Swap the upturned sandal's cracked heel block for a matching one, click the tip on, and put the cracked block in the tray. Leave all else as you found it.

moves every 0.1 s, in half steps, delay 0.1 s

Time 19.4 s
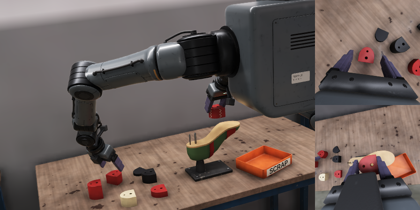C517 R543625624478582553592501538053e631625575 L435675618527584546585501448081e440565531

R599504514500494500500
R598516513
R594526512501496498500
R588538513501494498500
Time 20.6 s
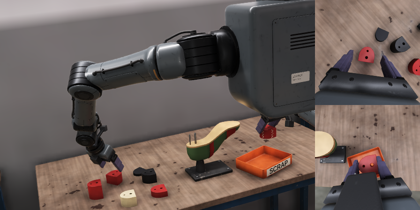C517 R590656631473582550588501547053e634633521 L435675617527585546585501448081e440565531

Re507500501
hold
hold
hold
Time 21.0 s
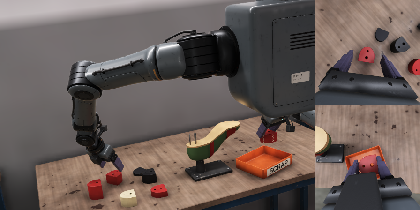C517 R591659631472582550588500548053e635632520 L435675617527585546585501448081e440565531

hold
R497500500
R497500500
hold
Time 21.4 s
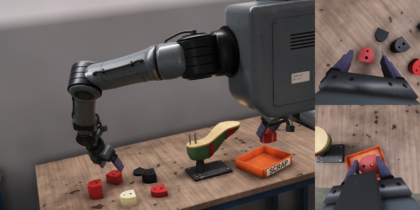C517 R590659631472582550588501548053e635632520 L435675617527585546585501448081e440565531

hold
hold
L503514505
L506530508498502499500
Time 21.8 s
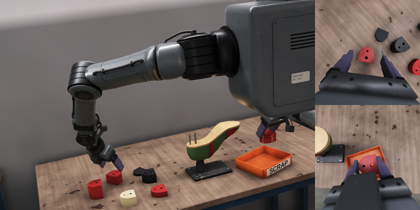C517 R590659631472582550588501548053e636632520 L435675618527584546585501448081e440565531

L510540510
L507540511499500502500
L505532509
L502522507500500500500
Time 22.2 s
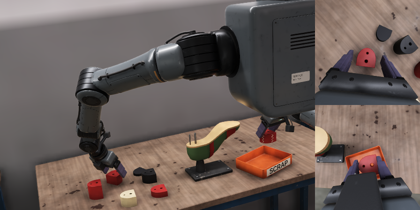C517 R590659631472582550588501548053e636632520 L437684620528585545585500447081e444571536

L502510504
hold
L500500500
hold
L500500500500500500460
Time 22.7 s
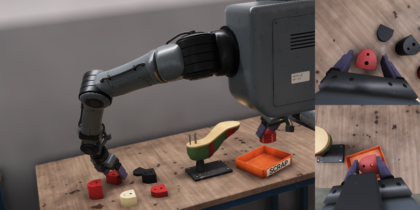C517 R590659631472582550588501548053e636632520 L437686620528585545585500447081e446574538

L500500500500500500460
L500500500500500500460
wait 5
L500500500500500500460
L500500500500500500460
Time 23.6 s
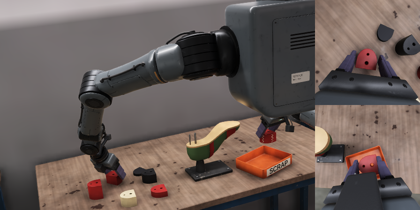C517 R590659631472582550588501548053e636632520 L437686620528585545585500447059e446574538

L500500500500500500490
L500500500500500500490
L500500500500500500490
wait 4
L500482500500496500500
L502464501500490500500
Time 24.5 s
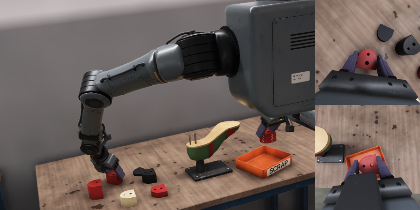C517 R590659631472582550588501548053e636632520 L437686620528585545585500447055e446574538

L503454503500480500500
L509454502498472499500
L516454503498466499500
L523454503500464500500
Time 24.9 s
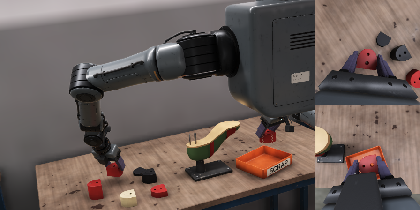C517 R590659631472582550588501548053e635632520 L439676621519585549593500463055e441567532

L529456503500464500500
L532458503500464500500
L532462503501464498500
L533464501500464500500
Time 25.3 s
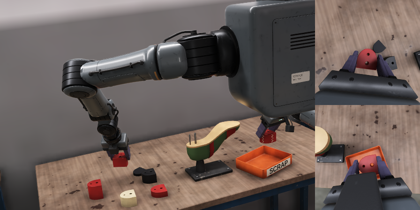C517 R590659631472582550588501548053e635632520 L445666621505585552600500491055e438562525

L536466501500464500500
L537466502500464500500
L539468503500466500500
L540468502500466500500
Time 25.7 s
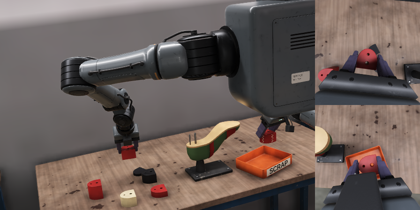C517 R590659631472582550588501548053e636632520 L453659621490585552598500519055e437560524

L540472499500464500500e510490534
L541472500500464500500
L541472500500464500500
L541474500500462500500
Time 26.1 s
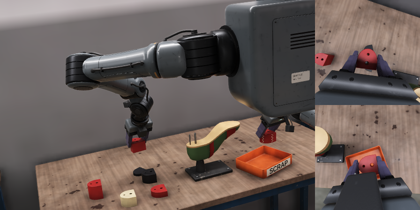C517 R590659631472582550588501548053e636632520 L462652621477585548590500545055e439558531

L543474499500462500500
L543476499498464499500
L545476498497464500500e545490578
L545478498497462500500e557478585
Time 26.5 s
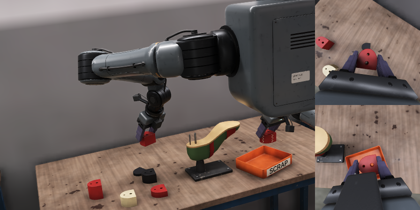C517 R590659631472582550588501548053e636632520 L472646621465585539574499568055e445559544

L545478498500462500500e562464582
L547478497500462500500e567456579
L545480496497464500500e577448573
L547480497497464500500e583438569
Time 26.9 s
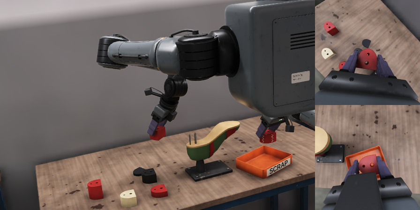C517 R590659631472582550588501548053e636632520 L482641620455585528552499585055e458552561

L548480498498462499500e584442559
L547480497500462500500e584448549
L548482495500462500500e585456541
L551484495500464500500e581466533
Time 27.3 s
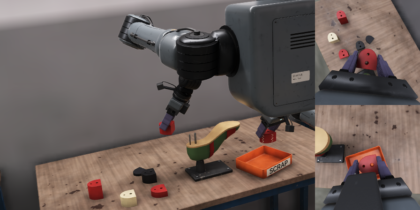C517 R590659631472582550588501548053e636632520 L492637620449585514526500597055e477539574

L552484496500464500500e578476528
L552486496498464499500e579478524
L552490496498464499500e577482519
L552494496500464500500e575488515
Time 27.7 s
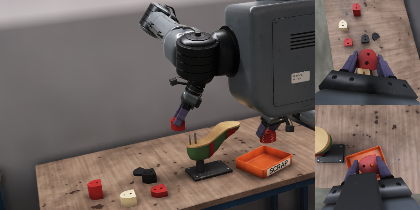C517 R590659631472582550588501548053e636632520 L504634619447585499498500600055e494533581

L549500497500466500500e569500513
L545506498500468500500e564508511
L531514497500474500500e543512507
L517518498500482500500e529516506
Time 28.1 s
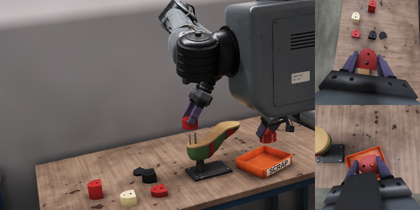C517 R590659631472582550588501548053e636632520 L514634618449585485473500596055e510532584

L507512498e513510503
L503504500500498500500e504504501
Le498498499
hold
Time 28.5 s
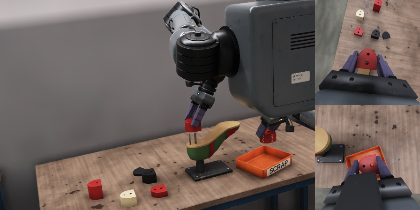C517 R590659631472582550588501548053e636632520 L516637618450585482467500594055e514534584

hold
L499508502
L499516502500502500500e507502501
L499518502e507504501
L500518500e504508501
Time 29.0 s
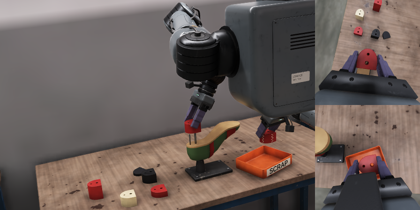C517 R590659631472582550588501548053e636632520 L516639618450585483467500594055e514535584

L500522500
L501524498
L500532497
L498540499
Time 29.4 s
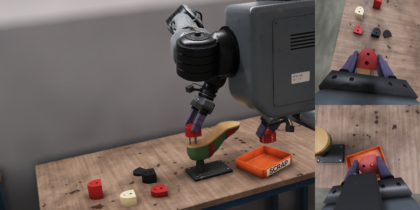C517 R590659631472582550588501548053e636633520 L516643618450585483468500595055e516537585

L498544499
L500540497
L501534496
L502528494
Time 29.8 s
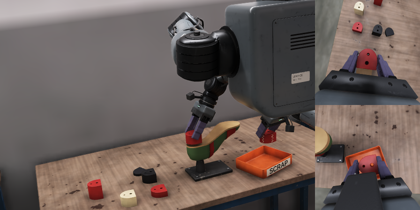C517 R590659631472582550588501548053e636633520 L516650618450585483467500595055e517543585

L501520493
hold
hold
L501516493500502500518
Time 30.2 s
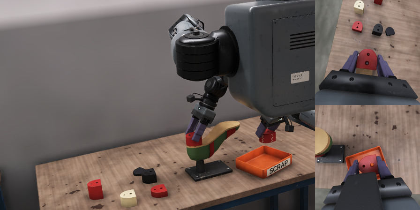C517 R590659631472582550588501548053e636632520 L516652618450585483467500595055e517545586

L501512496
L500508497
L500504497
L500502497500500500500
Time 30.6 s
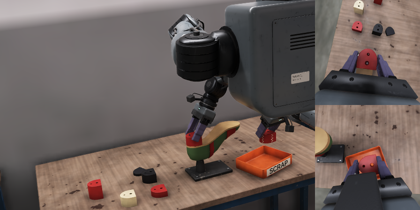C517 R590659631472582550588501548053e636633520 L516652618450585483468500595055e517545586

L497498500
hold
L500496503
R500500500 L502480501
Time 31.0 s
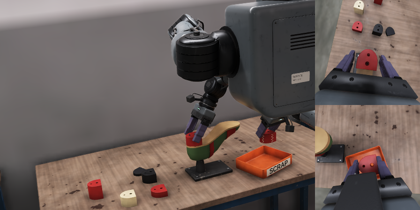C517 R590659631472582550588501548053e636633520 L516652617450585483468500595073e517545586

L498460499500502500500
L485444503500510500500
L467444509500518500500e476440491
L443474516500526500500
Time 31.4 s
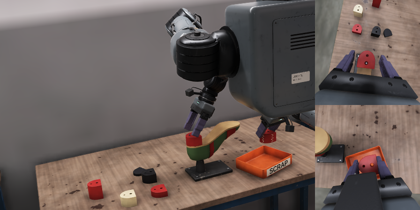C517 R590659631472582550588501548053e636633520 L515646618450585484470500595073e514538585

L428508518499534502500
L422528519499536502500
L425536519502536501500e437516492
L426542517502536501500e416536488
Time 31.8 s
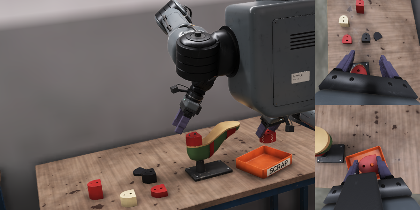C517 R590659631472582550588501548053e636632520 L500643622447584497495501600073e506532583

L428544518500536500500e415544484
L431546518502536501500e417548478
L434550518502536501500e415556471
Re502500501 L435554516502538501500e416558464
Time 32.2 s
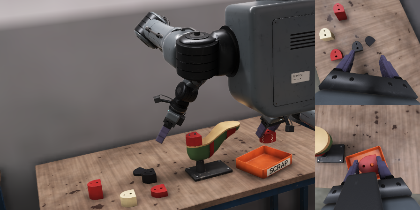C517 R590659631472582550588501548053e636633520 L484653626447584512522500597073e488541580

Re503500500 L436554518502538501500e421556458
L440558516502536501500e427558453
L443558516502536501500e431554448
L449562515502536501500e444550451
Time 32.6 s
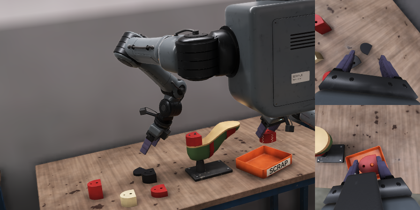C517 R590659631472582550588501548053e636632520 L471663629451584525546500589073e470554571

L459560513503532500500e459546459
L477552509501526498500e473540467
L489540507501520498500e482534475
L498522506e490520484
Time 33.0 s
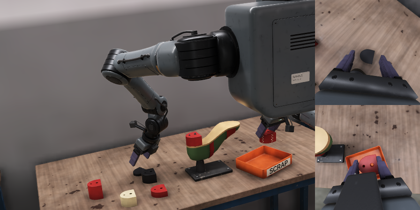C517 R590659631472582550588501548053e636633520 L460678632459583537568501574073e461565562

hold
L502500501500502500500
hold
hold
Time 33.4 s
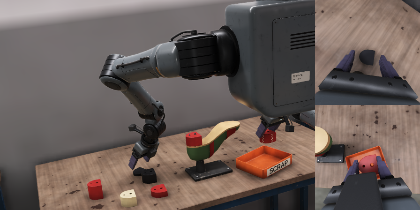C517 R590659631472582550588501548053e636632520 L460681632461583540571500570073e460567560

hold
hold
hold
L502500501
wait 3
L497512503e501516496
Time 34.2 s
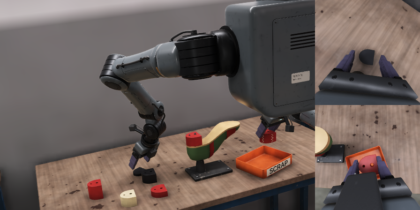C517 R590659631472582550588501548053e636632520 L460681633461583540571500570073e460567560

L494526508e504532493
L491532508
L492532509
L494526508
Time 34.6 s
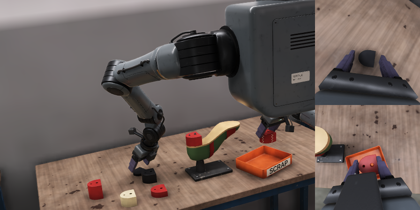C517 R590659631472582550588501548053e636632520 L459685634461583540571500570073e461572559

L493518505
hold
L500502500
L500500500
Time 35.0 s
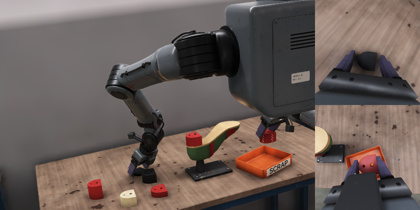C517 R590659631472582550588501548053e636632520 L458690635461583540571500570073e463575560

hold
L500500500500498500474
hold
hold
hold
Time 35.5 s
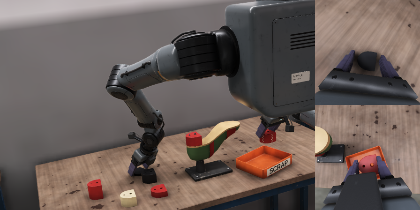C517 R590659631472582550588501548053e636632520 L458690635461583539571500571073e463576560

hold
hold
hold
hold
L503480500500502500495
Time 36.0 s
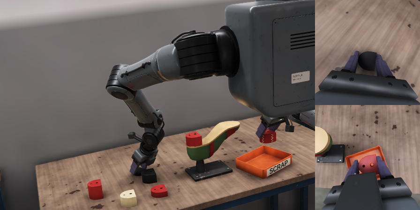C517 R590659631472582550588501548053e636632520 L458690635461583539571500571051e464576560

L507458498500506500500
L520436498500512500500
L536422494500516500500
L553418489500518500500
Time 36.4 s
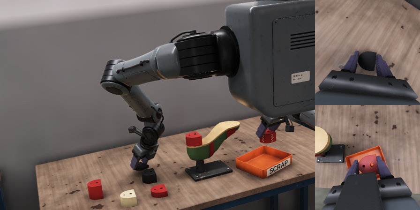C517 R590659631472582550588501548053e636632520 L460681635462583542574500567051e459569558

L561420485500518500500e479444491
L565422486500520500500
L568422486500520500500
L572426484500520500500
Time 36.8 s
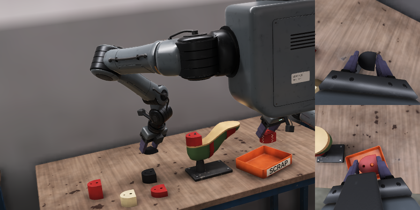C517 R590659631472582550588501548053e636633520 L473663632469583547583500555051e454557556

L574428483500520500500
L578432481500520500500
L581434484500518500500e514462517
L583440480499514502500e528462528
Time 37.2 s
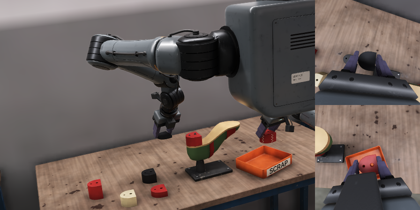C517 R590659631472582550588501548053e636633520 L490646627477582552591500542051e453549555

L586446480500510500500e536468538
L587466479498506499500
L581488481
L555516486
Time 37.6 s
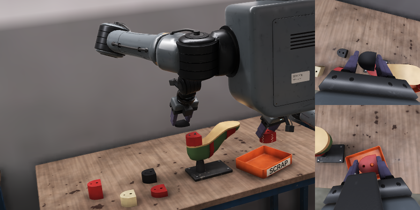C517 R590659631472582550588501548053e636632520 L508635623481583553594500534051e460542563

L526534493
L507526498
hold
hold
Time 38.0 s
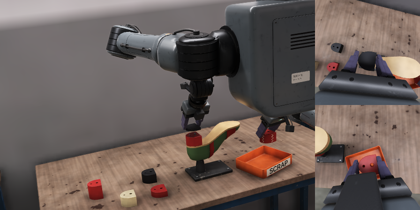C517 R590659631472582550588501548053e636632520 L516640621481583553594500534051e467546568

hold
L498510499500500500490
L500522497
L500526497502502501500
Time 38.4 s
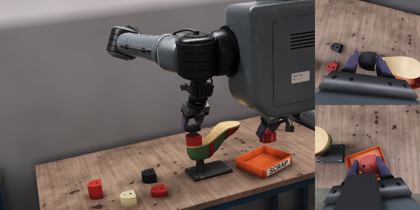C517 R590659631472582550588501548053e636632520 L516641621481583553594500534051e466546568

L498524499
L500520497
L501518496
L501524493
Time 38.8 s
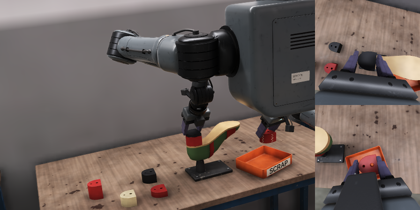C517 R590659631472582550588501548053e636632520 L516645621481582554594500533053e467549568

L500530490498500499500
L500532490
hold
L500530490
